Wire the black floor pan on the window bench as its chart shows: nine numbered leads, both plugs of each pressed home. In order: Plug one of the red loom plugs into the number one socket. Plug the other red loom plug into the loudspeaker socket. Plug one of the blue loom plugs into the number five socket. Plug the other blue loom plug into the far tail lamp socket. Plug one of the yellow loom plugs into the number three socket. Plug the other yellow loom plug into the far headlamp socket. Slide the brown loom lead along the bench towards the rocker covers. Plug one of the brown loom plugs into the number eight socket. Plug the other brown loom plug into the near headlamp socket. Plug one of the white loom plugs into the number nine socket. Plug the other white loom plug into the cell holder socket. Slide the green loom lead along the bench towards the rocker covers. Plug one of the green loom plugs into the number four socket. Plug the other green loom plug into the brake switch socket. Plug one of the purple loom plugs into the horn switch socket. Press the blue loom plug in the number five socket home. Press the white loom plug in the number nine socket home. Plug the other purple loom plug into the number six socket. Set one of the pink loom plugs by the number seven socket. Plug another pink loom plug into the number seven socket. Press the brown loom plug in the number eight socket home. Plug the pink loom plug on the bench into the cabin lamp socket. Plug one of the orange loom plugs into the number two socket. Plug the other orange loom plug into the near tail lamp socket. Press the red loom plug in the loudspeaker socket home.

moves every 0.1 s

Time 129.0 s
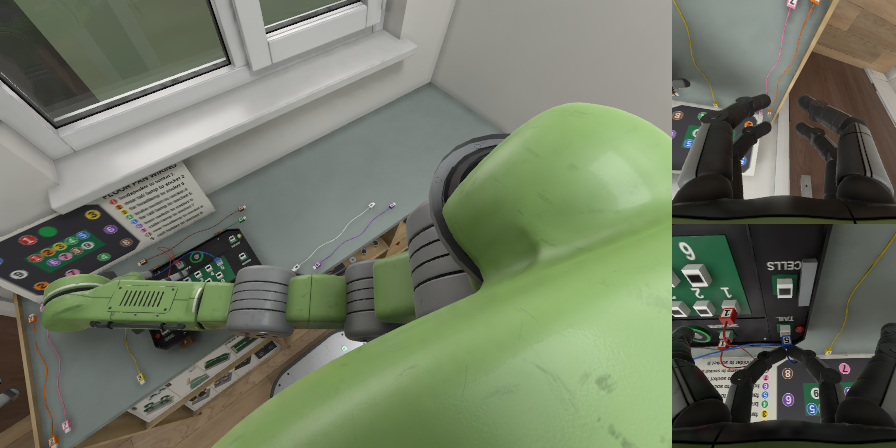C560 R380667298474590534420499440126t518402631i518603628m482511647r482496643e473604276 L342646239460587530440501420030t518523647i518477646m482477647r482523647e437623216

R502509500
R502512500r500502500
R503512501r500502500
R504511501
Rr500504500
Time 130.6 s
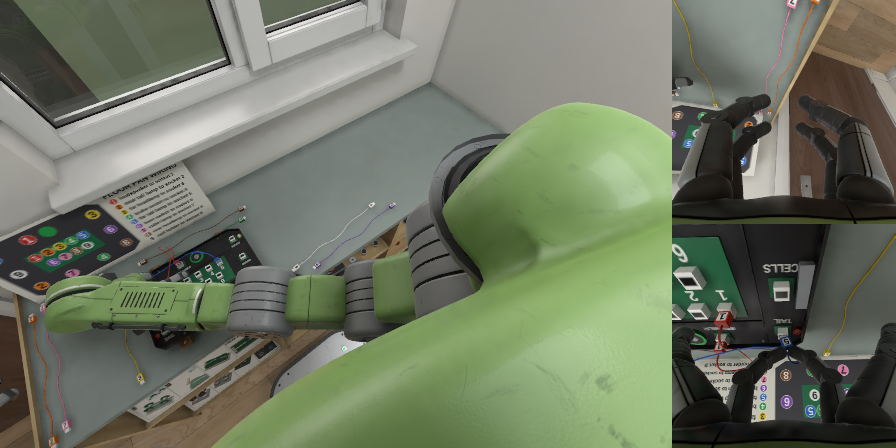C560 R379668298473590534420499440126t518402631i518603628m482512647r482496645e473604276 L342646239460587530440501420030t518523647i518477646m482477647r482523647e438623217

R505501503r500502497
R505502503r500501497
R505503503r500504496
Rr500508495
Rr500513493
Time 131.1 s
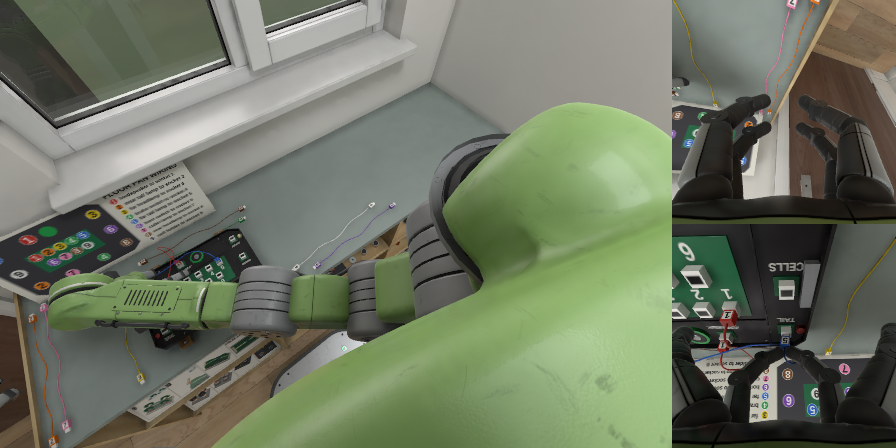C560 R380668299473590534420498440126t518402631i518603628m482509645r482492644e474605277 L342646239460587530440501420030t518523647i518477646m482477647r482523647e438623217

hold
R503503501
Rr500509498
Rr500511497
hold
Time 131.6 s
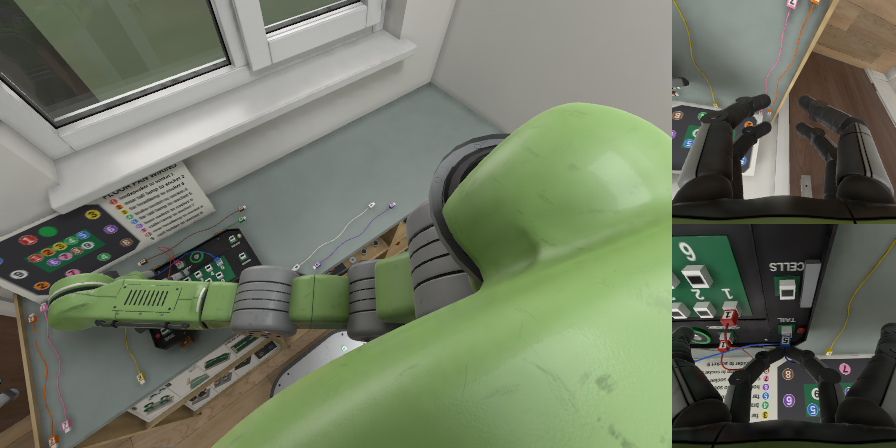C560 R380668299473590534420499440126t518402631i518603628m482509646r482493645e474605277 L342646239460587530440501420030t518523647i518477646m482477647r482523647e437623217

R503503501r500513495
Rr500515493
Rr500516492
R502503500
R501502500
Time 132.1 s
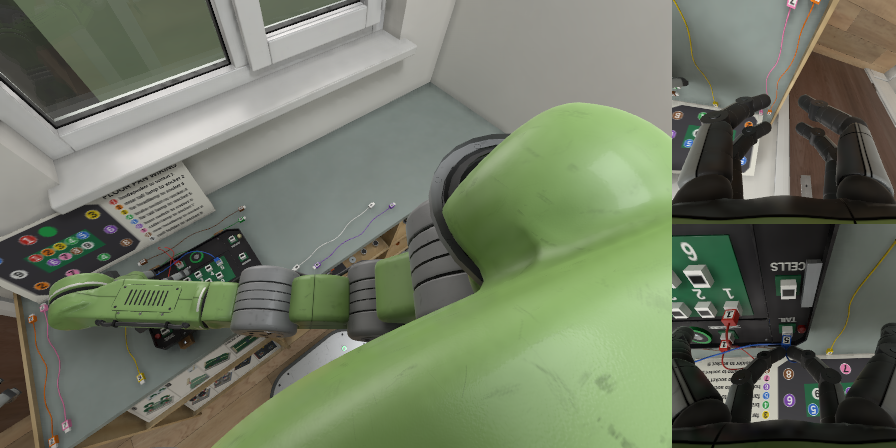C560 R380668299473590534420499440126t518402631i518603628m482510646r482494645e474605277 L342646239460587530440501420030t518523647i518477646m482477647r482523647e437623217

R500501499
hold
R500501499
hold
hold
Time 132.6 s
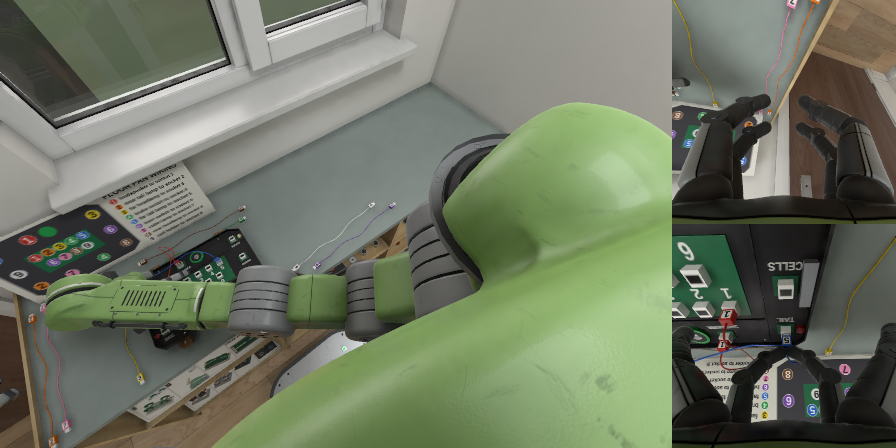C560 R380668299473590534420499440126t518402631i518603628m482511647r482495645e474604276 L342646239460587530440501420030t518523647i518477646m482477647r482523647e438623216

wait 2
R502501500
R503502500
R503504500
R503506500500500500500
R502509500
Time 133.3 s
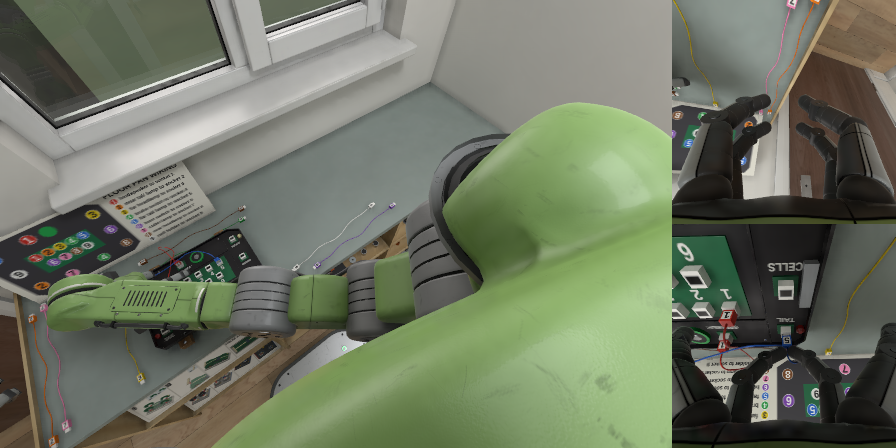C560 R380668299473590534420499440126t518402631i518603628m482511647r482496645e474605276 L342646239460587530440501420030t518523647i518477646m482477647r482523647e437623217

R502510500
R502509500
R503511500r500503497
Rr500503496
hold
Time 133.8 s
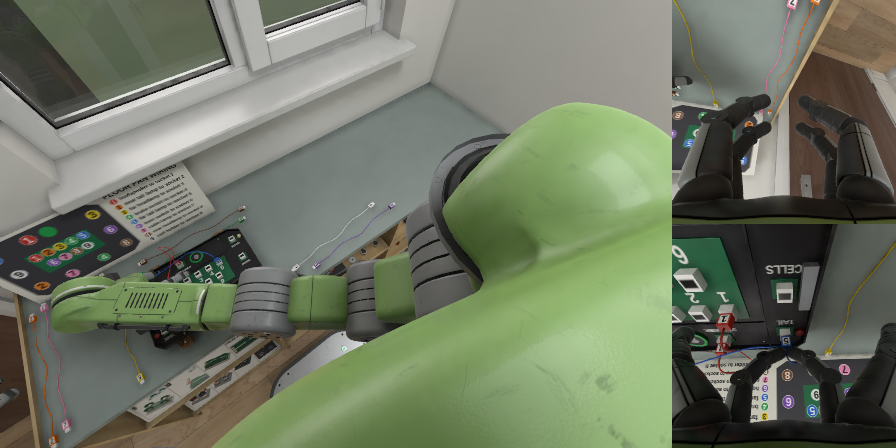C560 R379669299472590534420498440126t518402631i518603628m482510646r482494644e473605276 L341646239460587530440501420030t518523647i518477646m482477647r482523647e437623217

Rr500508495
Rr500513494
hold
hold
R503506501
R503503500
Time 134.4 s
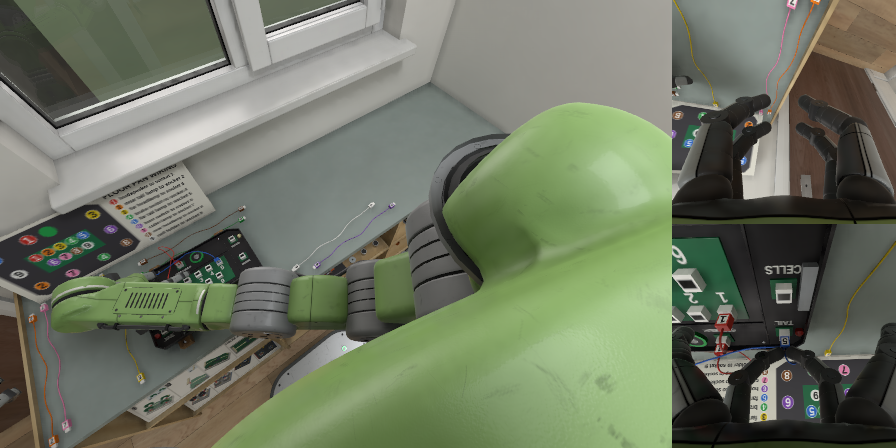C560 R379669299472590534420498440126t518402631i518603628m482509645r482493644e474605276 L342646239460587530440501420030t518523647i518477646m482477647r482523647e437623217

R502500500
R501498500
R501498500
Rr500506498
Rr500510497
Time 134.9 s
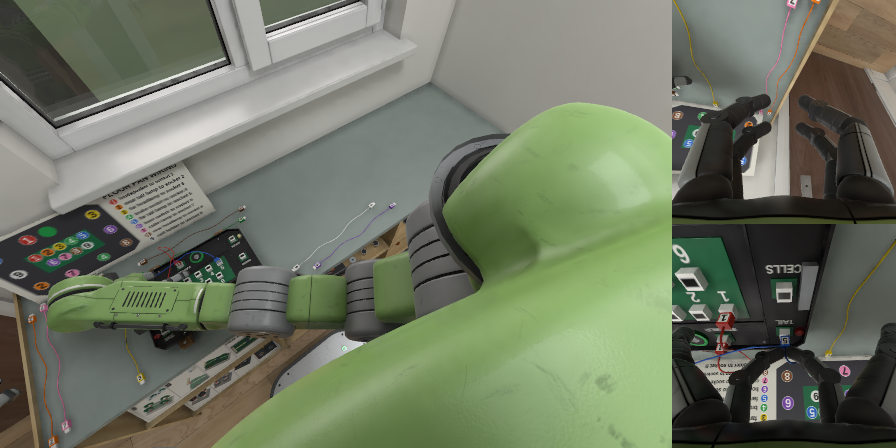C560 R380669298473590534420499440126t518402631i518603628m482509646r482493644e474605276 L342646239460587530440501420030t518523647i518477646m482477647r482523647e438623216

Rr500512496
Rm500509500r500498499
R501499500m500508499r500492499
Rr500492499
Rm500510499r500491499
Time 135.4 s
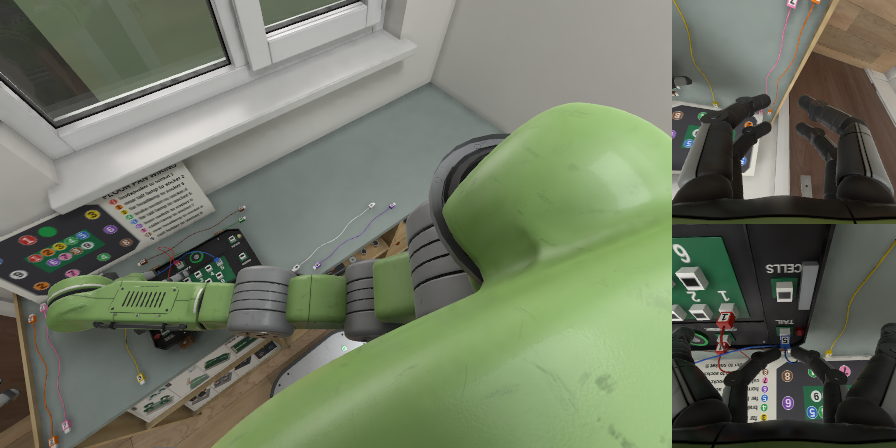C560 R380669298473590534420499440126t518402631i518603628m482516645r482487644e473604276 L342646239460587530440501420030t518523647i518477646m482477647r482523647e438623216

Rm500507501r500490502
Rm500504501
Rr500495503
hold
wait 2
R501495500
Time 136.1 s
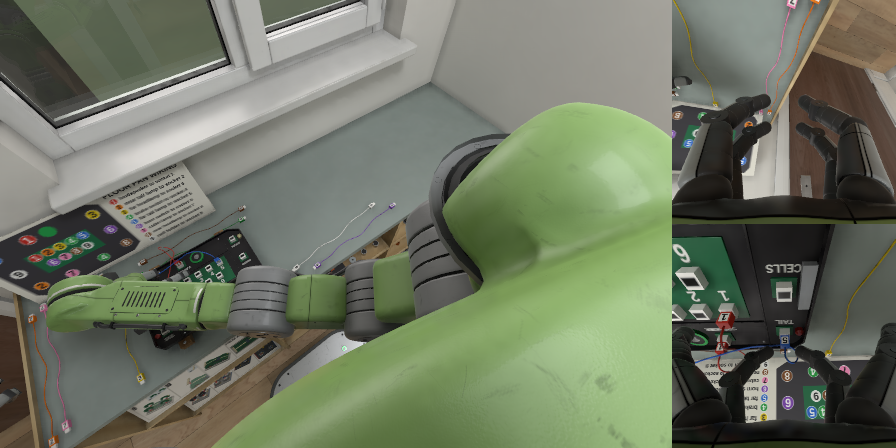C560 R380669298473590534420499440126t518402631i518603628m482521646r482479647e473604276 L342646239460587530440501420030t518523647i518477646m482477647r482523647e438623216

R501489500
R502477500
R502467500
R502458500
R503456500
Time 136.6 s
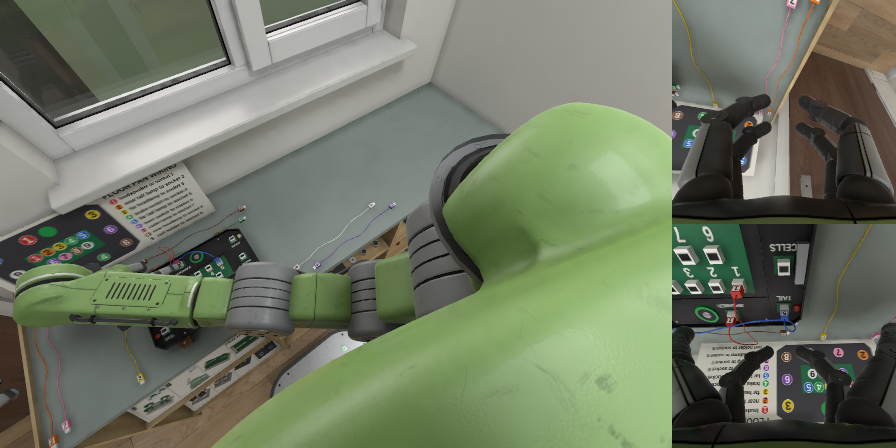C560 R380654298473590534420499440126t518402631i518603628m482521646r482479647e474601276 L342646239460587530440501420030t518523647i518477646m482477647r482523647e438623216

R502461500
R502471500
R502484500
hold
hold
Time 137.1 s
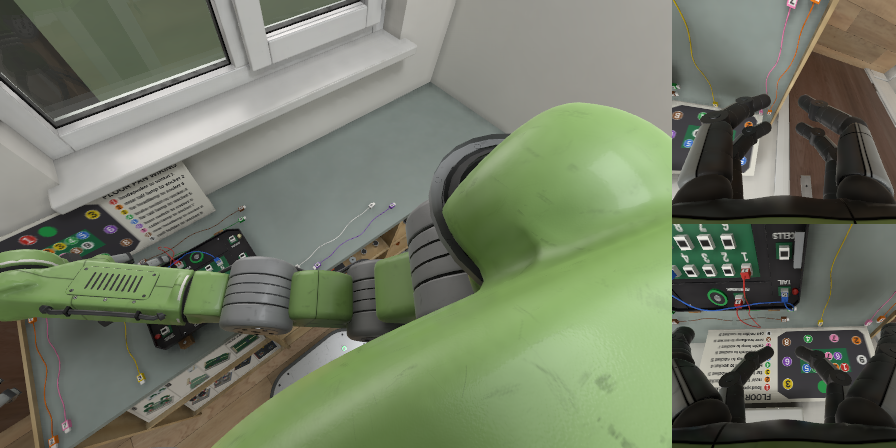C560 R380644298473590534420499440126t518402631i518603628m482521646r482479647e474596276 L342646239460587530440501420030t518523647i518477646m482477647r482523647e438623216

hold
R501499500 B500502500
B500507500
B500515500
B500524500
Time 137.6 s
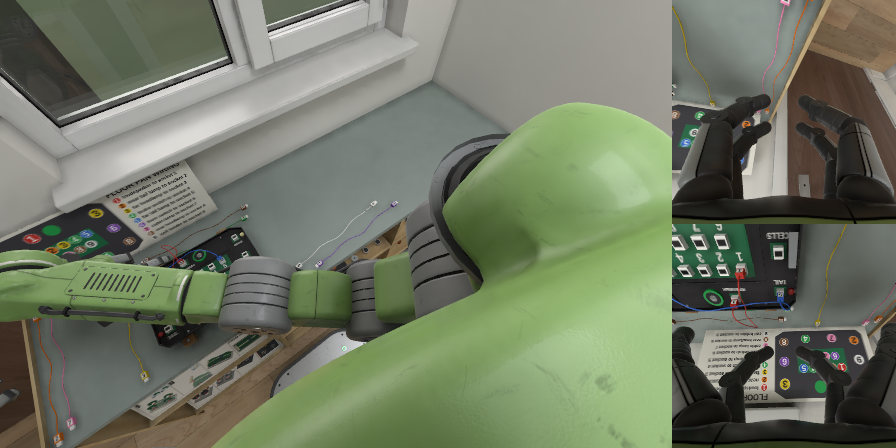C561 R380644298473590533420499440126t518402631i518603628m482521646r482479647e473596276 L341646239460587530440500420030t518523647i518477646m482477647r482523647e437623216

B501533500
B501540500
B501546500
B501551499
B501556499
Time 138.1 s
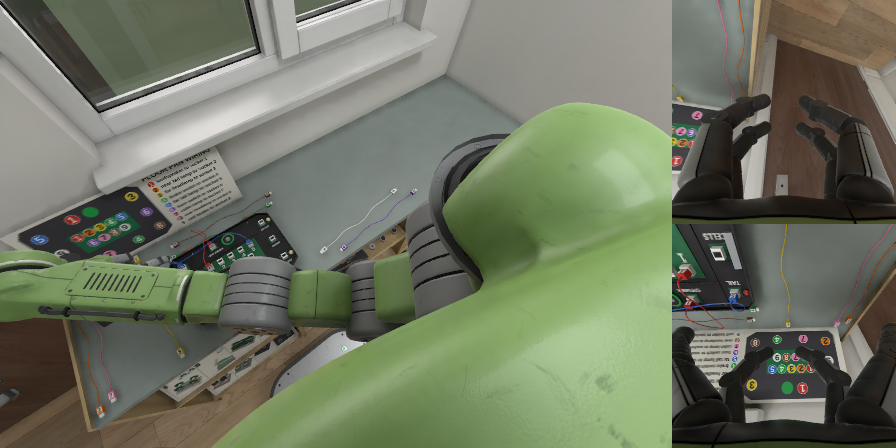C560 R380644298473590534420499440126t518402631i518603628m482521646r482479647e476596277 L342646239460587530440500420030t518523647i518477646m482477647r482523647e440623218

B501559500
B500561500
B501561500
B501561499
B501559500
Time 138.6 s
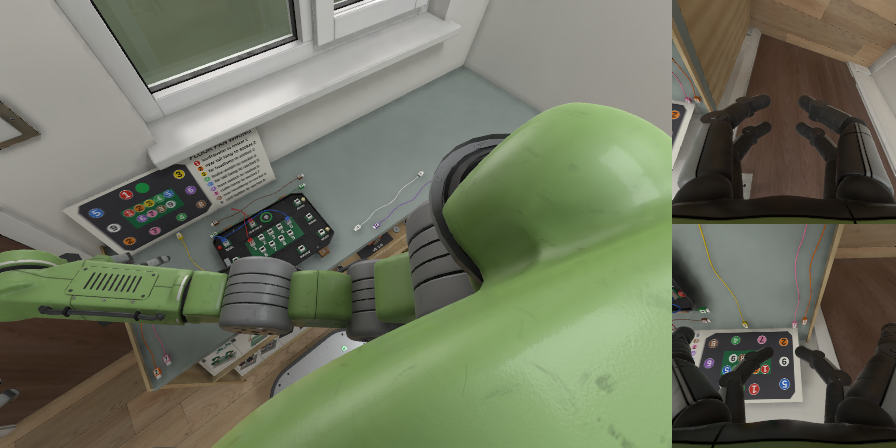C560 R380644299473590534420499440126t518402631i518603628m482521646r482479647e474596276 L342646239460587530440501420030t518523647i518477646m482477647r482523647e438623217

B501557499
B501553500
B501547500
B500541500
B500535499
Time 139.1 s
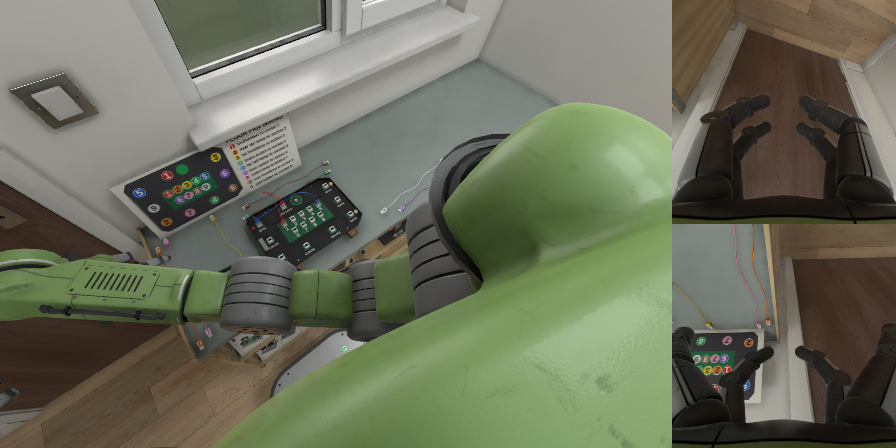C560 R381644299474590534420499440126t518402631i518603628m482521646r482479647e475596277 L342646240460587530440501420030t518523647i518477646m482477647r482523647e439623217

B500527500
B501518500
B500510500
hold
hold
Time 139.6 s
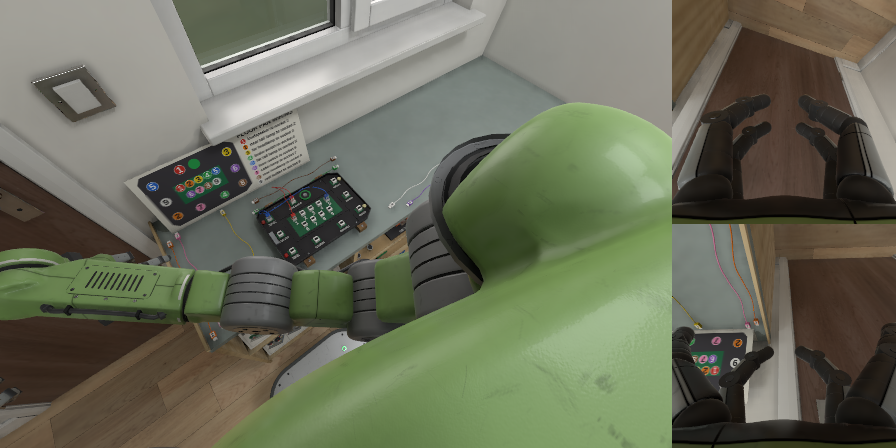C560 R381644299473590534420499440126t518402631i518603628m482521646r482479647e475596276 L342646240460587530440501420030t518523647i518477646m482477647r482523647e438623217

hold
hold
hold
Rt500503503m500495500r500505500
Rt500500501
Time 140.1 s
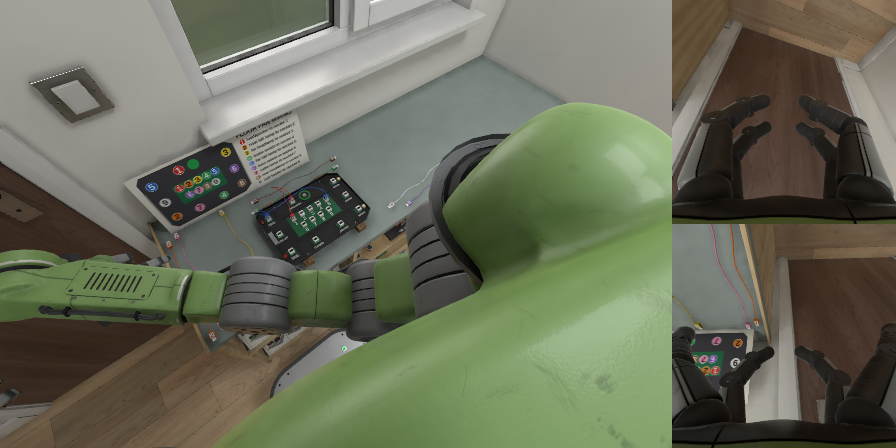C560 R380644299474590534420499440126t518403632i518603628m482519646r482481647e474596276 L342647239460587530440501420030t518523647i518477646m482477647r482523647e438623216

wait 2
Rt500498499
hold
Rt500498499
Rt500497498
hold
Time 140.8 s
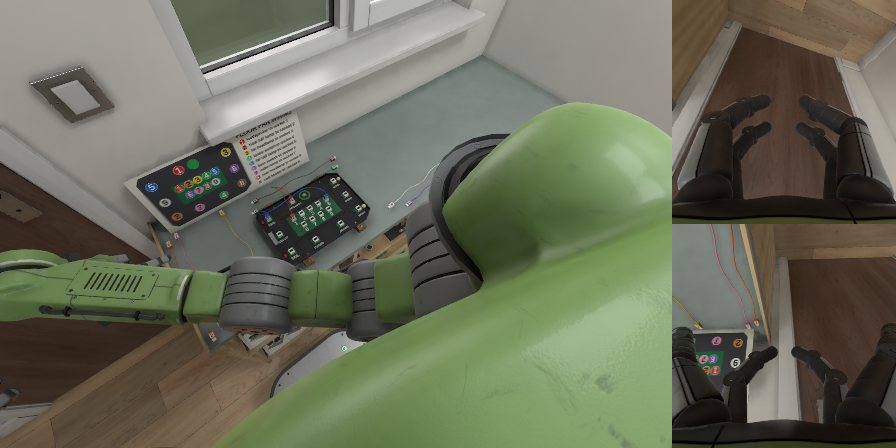C560 R380644299473590534420499440126t518398630i518603628m482516646r482484646e474596276 L342646239460587530440501420030t518523647i518477646m482477647r482523647e438623216

R502499500
hold
hold
R502500502499502502500
R504501504497505504500t500501500
R506503507494510507500
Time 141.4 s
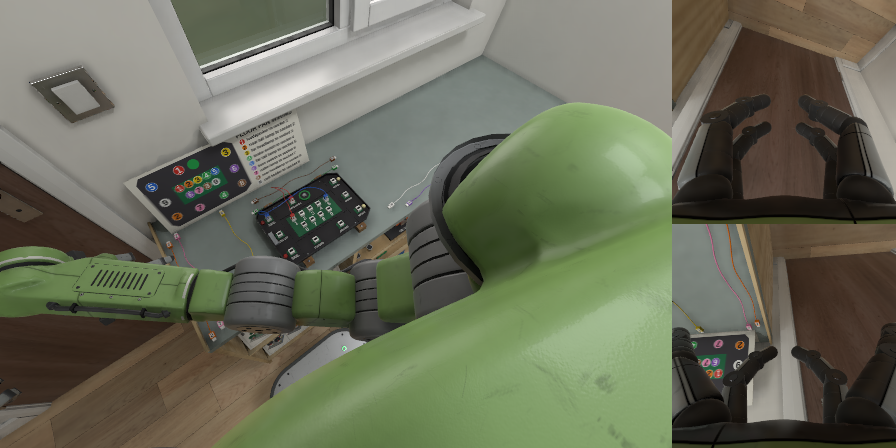C560 R381644300472590532418494444126t518398629i518603628m482516646r482484646e475597277 L342646239460587530440501420030t518523647i518477646m482477647r482523647e438623216

R507504510492514510500t500501500
R509506514491517512500t500502501
R510506515489519514500t500502502
R510506516488521515500t500502502
R510506517488521516500t500501501
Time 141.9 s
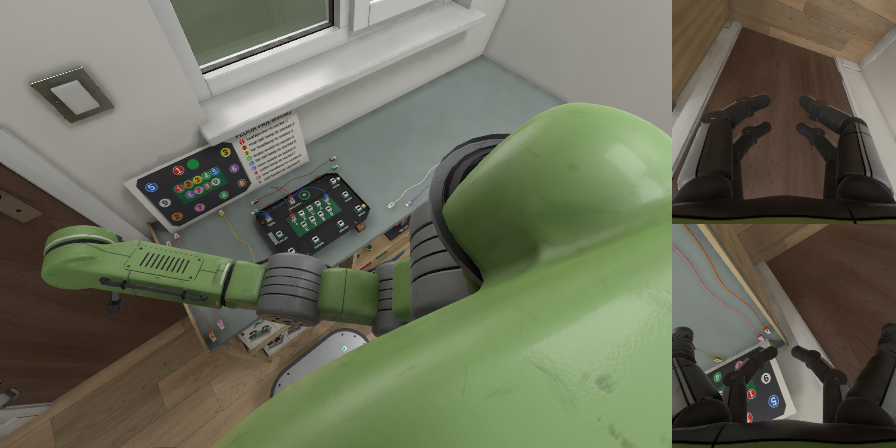C560 R384647307461588527409466477126t518400631i518603628m482516646r482484646e484603280 L342646239460587530440501420030t518523647i518477646m482477647r482523647e438623216

R510507517489521516500t500499499
R510507517489521515500t500498498
R510505517488521515500t500498499
R511504518488520515500
R511503518489520516500t500501501
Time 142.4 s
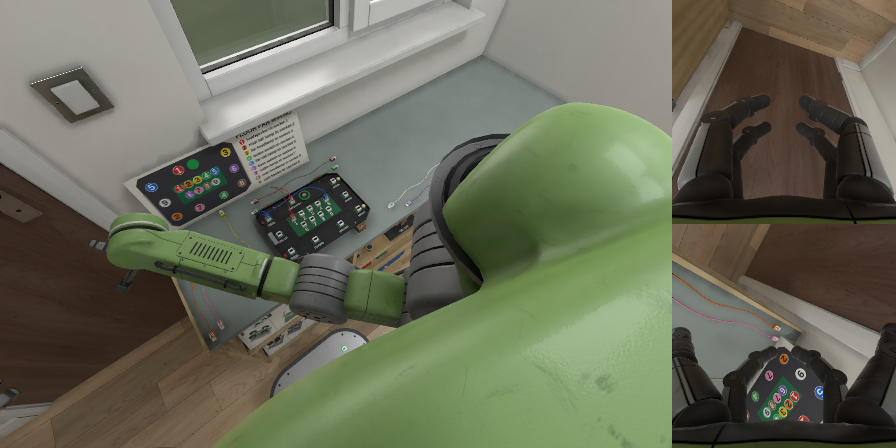C560 R389650316447581526421442520126t518398630i518603628m482516646r482484646e495610283 L342646239460587530440501420030t518523647i518477646m482477647r482523647e437623216

R511501518489521516500t500501500
R511500518489521515500t500500499
R510499518488521515500t500500499
R511499519488521515500t500501501
R511498519489521516500t500502502
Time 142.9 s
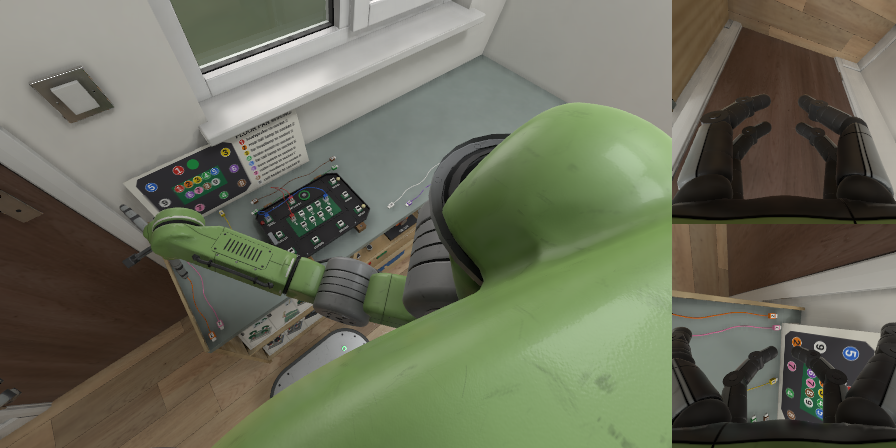C560 R393650326437571532454433558126t518400630i518603628m482516646r482484646e505615283 L342646239460587530440501420030t518523647i518477646m482477647r482523647e437623216

R511498519489521516500
R512498519489521515500t500501500
R513498520489521515500t500498499
R512499520489521515500t500498499
R512500520489521516500t500501500
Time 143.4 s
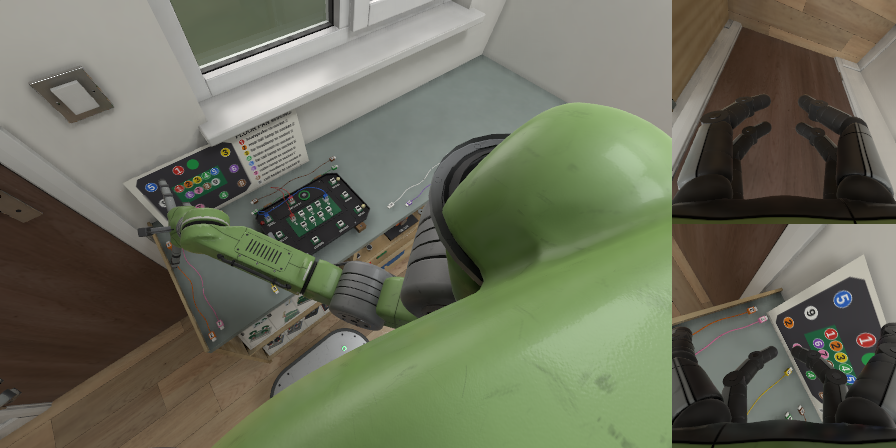C560 R399649338433560544503443582126t518400630i518603628m482516646r482484646e513619283 L342646239460587530440501420030t518523647i518477646m482477647r482523647e437623216

R513500519489521516500t500500499
R514503519488521515500t500500499
R513504520488521515500t500501500
R513508520489521515500
R514512520489521515500
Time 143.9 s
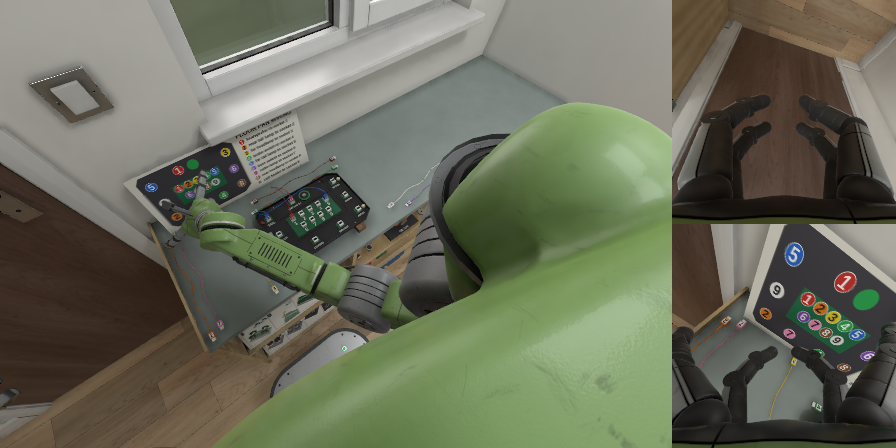C560 R405653348437553556546468583126t518402631i518603628m482516646r482484646e516622282 L342646239460587530440501420030t518523647i518477646m482477647r482523647e437623216

R515517520489521516500
R515521519489521516500
R514524517490519514500
R512524515491517512500
R510525512493513509500
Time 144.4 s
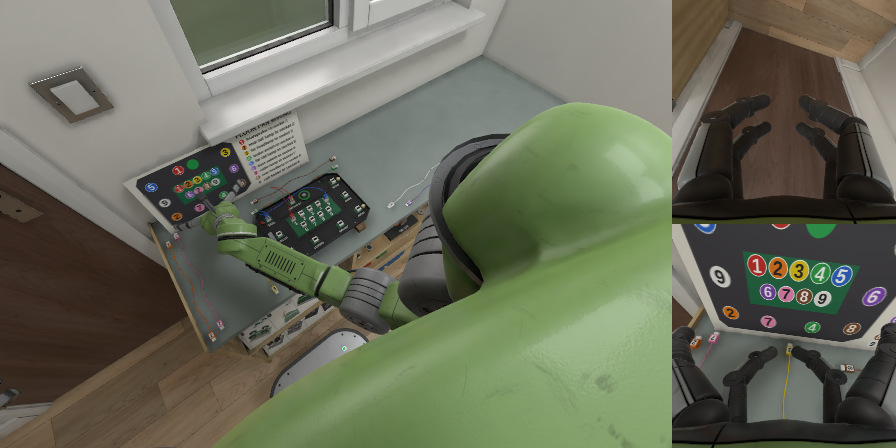C560 R411663357444550565573494568126t518402631i518603628m482516646r482484646e516626283 L342646239460587530440501420030t518523647i518477646m482477647r482523647e437623216

R507521508495509507500
R504516504497505504500
R502510501
R501506499500501500500
R501502499
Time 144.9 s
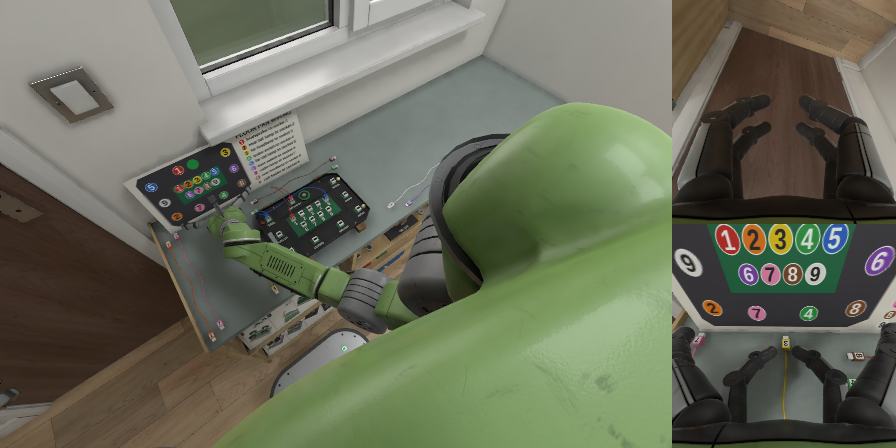C560 R412670358446550567578500563126t518402631i518603628m482516646r482484646e516629283 L342646239460587530440501420030t518523647i518477646m482477647r482523647e437623216

hold
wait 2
R500501503
R498504505
R495508508
R494510510500501500500
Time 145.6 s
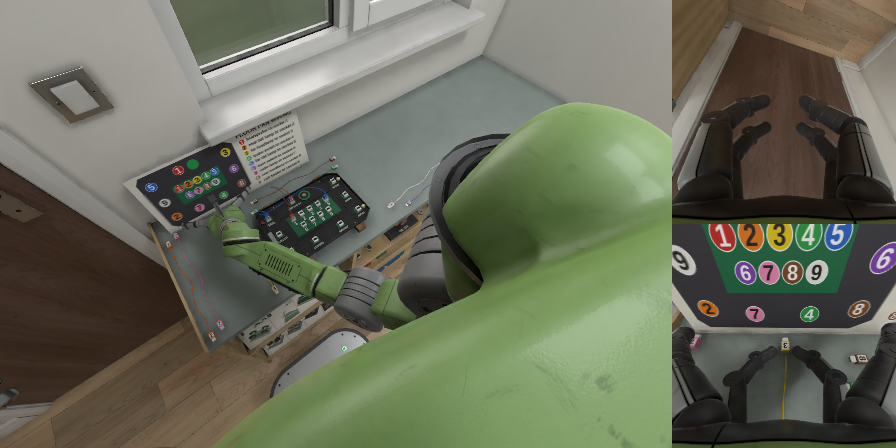C560 R411672360446550567578500563126t518402631i518603628m482516646r482484646e514629284 L342646239460587530440501420030t518523647i518477646m482477647r482523647e437623216

R496510509
R498508505
R499506502
R500504501
R501501501
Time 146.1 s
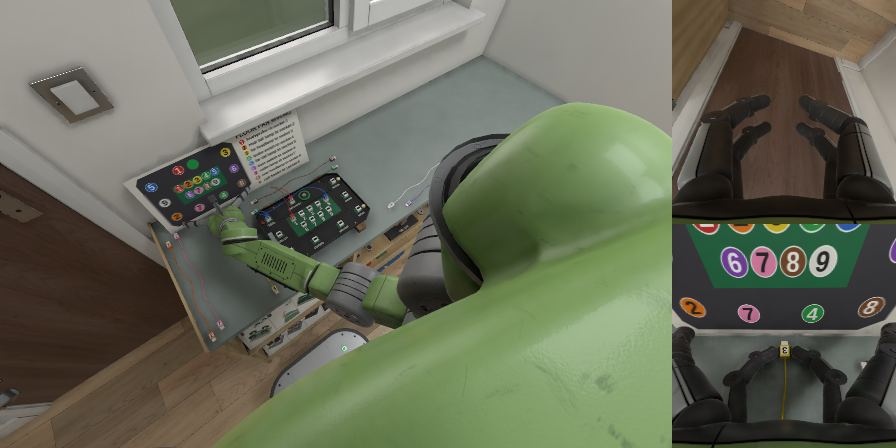C560 R409676363446550568578500562126t518402631i518603628m482516646r482484646e510629286 L342646239460587530440501420030t518523647i518477646m482477647r482523647e437623216

Rr500499500
hold
hold
Rm500487496r500503500
Rr500514495
Rm500487496
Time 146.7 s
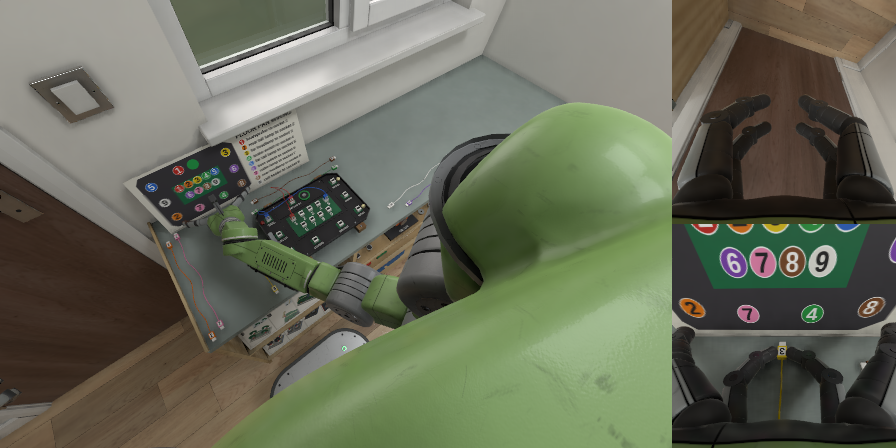C560 R409676363446550568578500562126t518402631i518603628m482509644r482485646e510629286 L342646239460587530440501420030t518523647i518477646m482477647r482523647e437623216

Rm500488496
Rm500487495r500512496
Rm500486494
Rm500485493
Rm500484492
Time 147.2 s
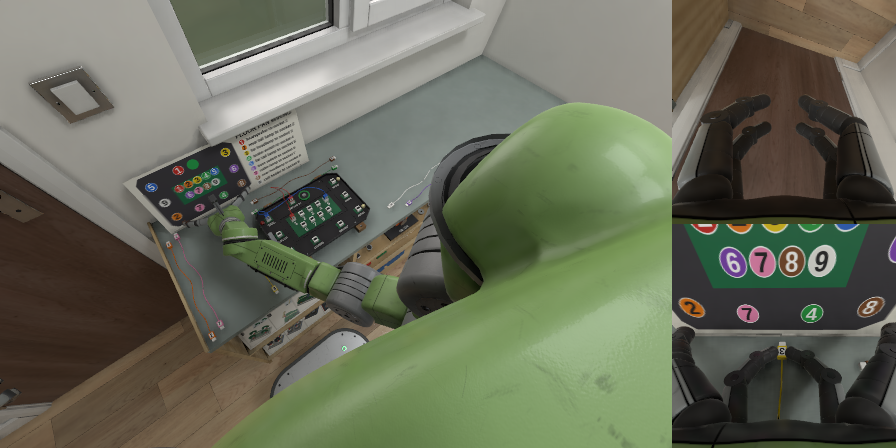C560 R409676363446550568578500562126t518402631i518603628m482508645r482485646e510629286 L342646239460587530440501420030t518523647i518477646m482477647r482523647e437623216

hold
hold
R500497500
R500492499
R500483498501497501500
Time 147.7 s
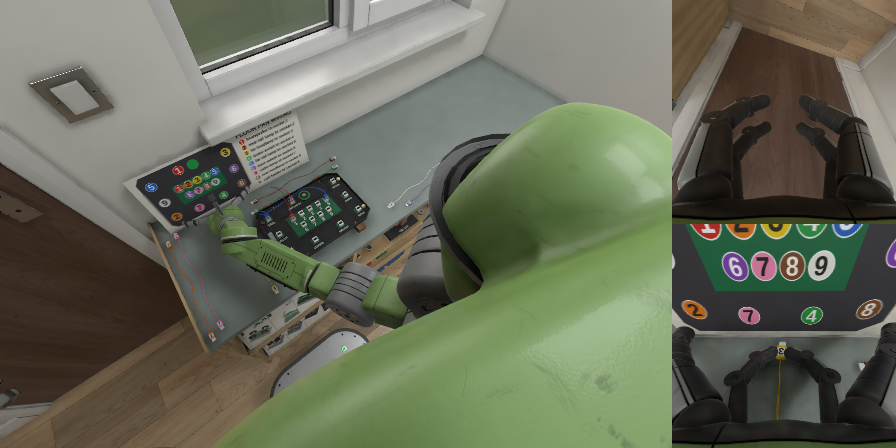C560 R409674363446550568578500562126t518402631i518603628m482507644r482484647e511629286 L342646239460587530440501420030t518523647i518477646m482477647r482523647e437623216

R501474497502494502500
R502464494504489504500
R503456491505484506500
R505450485506480507500
R506446480506477508500
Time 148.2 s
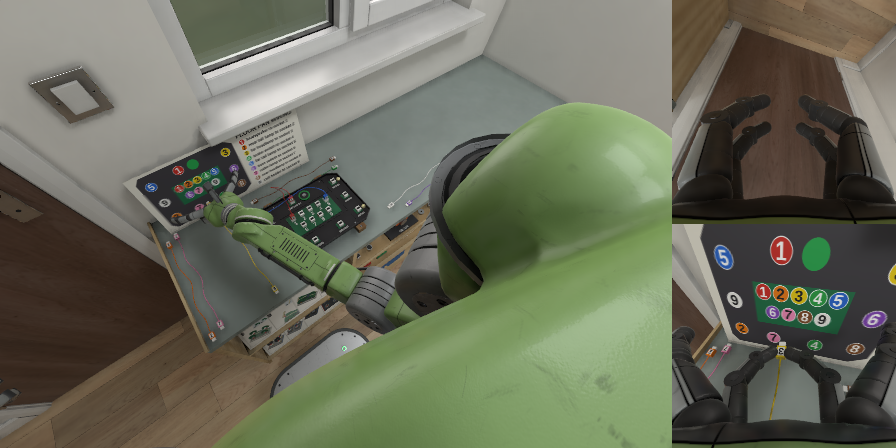C560 R410654357426540554560500580126t518402631i518603628m482507644r482484647e520626283 L342646239460587530440501420030t518523647i518477646m482477647r482523647e437623216

R508444474506476510500
R510443469505476511500
R512444462504475511500
R513445458504475511500
R514450455503475511500
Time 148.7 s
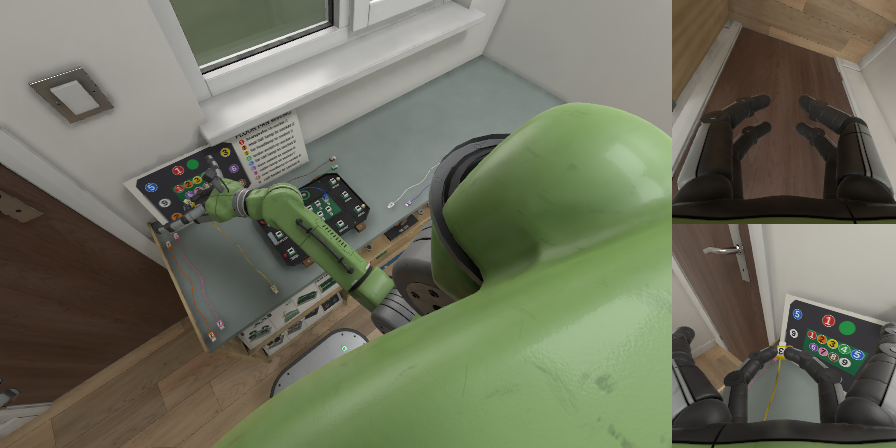C560 R416622336404520517518500598126t518402631i518603628m482507644r482484647e532624275 L342646239460587530440501420030t518523647i518477646m482477647r482523647e437623216

R515455452502476510500
R516461449501477510500
R517466448500479510500
R518473448499482508500
R518477449499485506500
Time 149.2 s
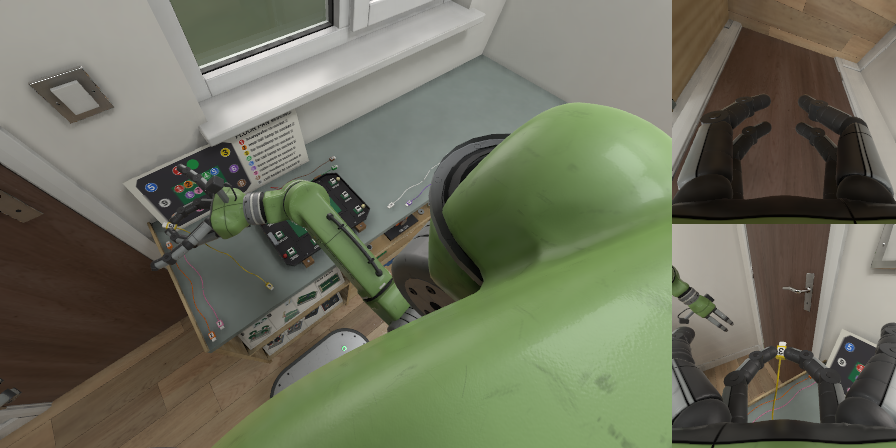C560 R423606312401507488488500599126t518402631i518603628m482507644r482484647e538624269 L342646239460587530440501420030t518523647i518477646m482477647r482523647e437623216

R518482451499489504500e520500484
R517487455500493503500
R516492459
R514494465
R509497477499499500500
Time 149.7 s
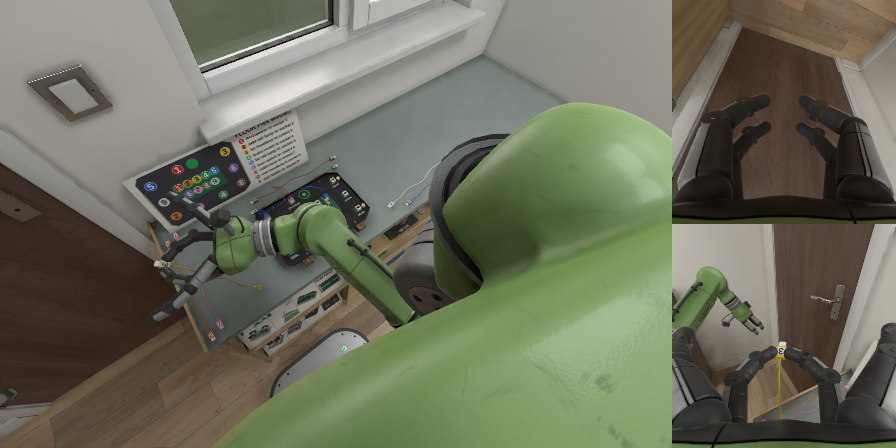C560 R431600292402504480480499598126t518402631i518603628m482507644r482484647e551621261 L341646239460587530440501420030t518523647i518477646m482477647r482523647e437623217

R504498490
R498499505
R493499517
R489500527
R487500533
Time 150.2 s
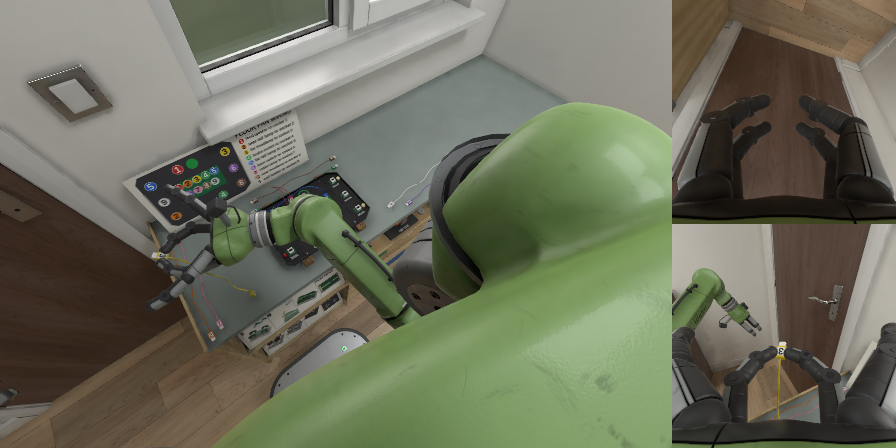C560 R428600298402503479479500598126t518402631i518603628m482507644r482484647e547622263 L341646239460587530440500420030t518523647i518477646m482477647r482523647e437623216

R486500538
R485500541
R484499543
R484499542
R485499538
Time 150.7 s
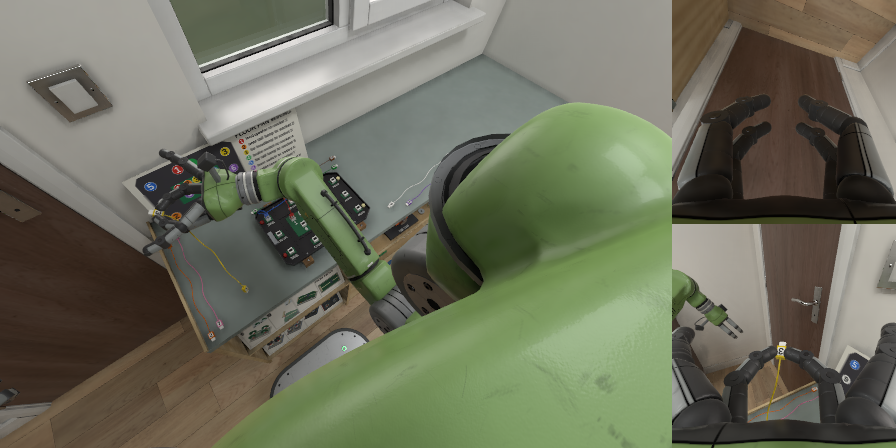C560 R419600319402503479479500598126t518402631i518603628m482507644r482484647e530624277 L342646239460587530440500420030t518523647i518477646m482477647r482523647e437623216

R488500535
R495501532
R503502529
R515505527
R526508525
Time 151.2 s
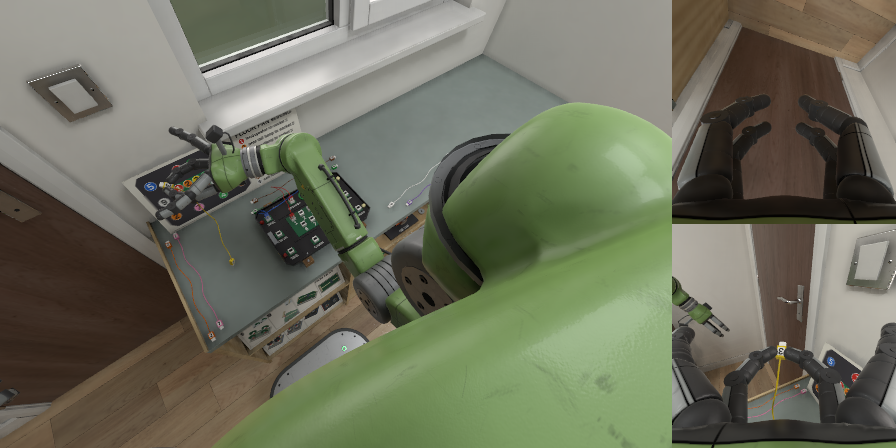C560 R420601335402503479479500598126t518402631i518603628m482507644r482484647e523623287 L342646239460587530440501420030t518523647i518477646m482477647r482523647e437623216

R538513524501500498500
R545517524501500496500
R549521523502500493500
R547524521505500491500
R541523517510499490500
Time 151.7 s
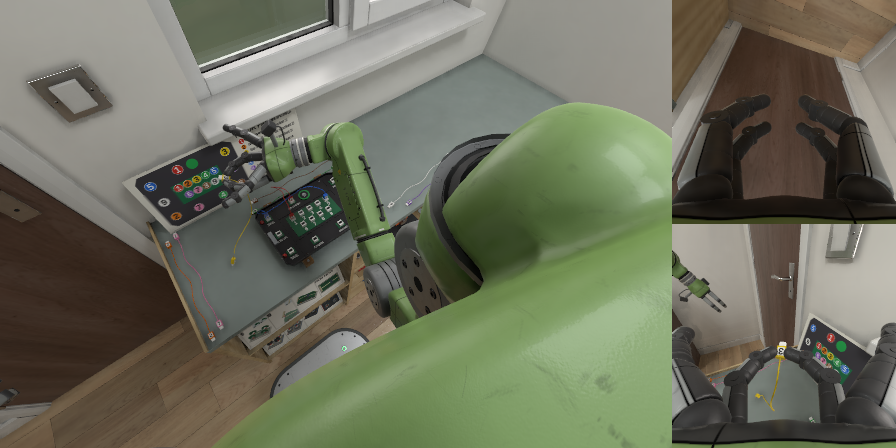C560 R443612347403514480480497598126t518402631i518603628m482506644r482484647e527623289 L342645239460587530440501420030t518523647i518477646m482477647r482523647e437623216

R533520512514498489500
R524517507520497490500
R517514503524496490500
R513512500526495490500
R511511499527494491500
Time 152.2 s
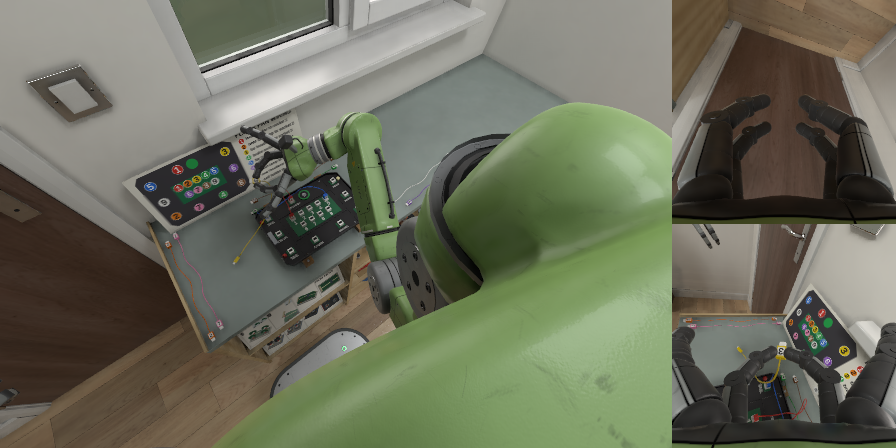C560 R453620350408537485471464588126t518402631i518603628m482506644r482484647e528623290 L342645239460587530440500420030t518523647i518477646m482477647r482523647e437623216

R511512500527493491500
R511512500526492490500
R511512500526491489500
R511513500526491489500
R512513501525490489500
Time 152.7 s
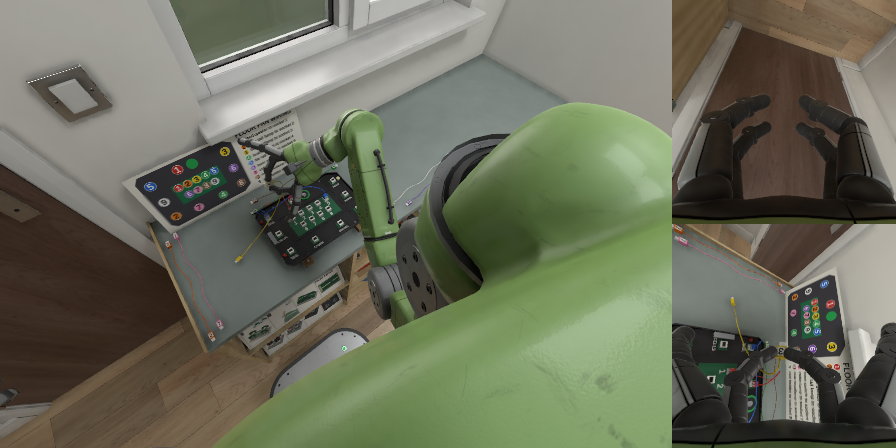C560 R459628351418558495450435557126t518402631i518603628m482506644r482484647e529625288 L342646239460587530440500420030t518523647i518477646m482477647r482523647e437623216

R512513501524490489500
R512513502524489489500
R512514502523488488500
R513514502523488487500
R513514502522487486500
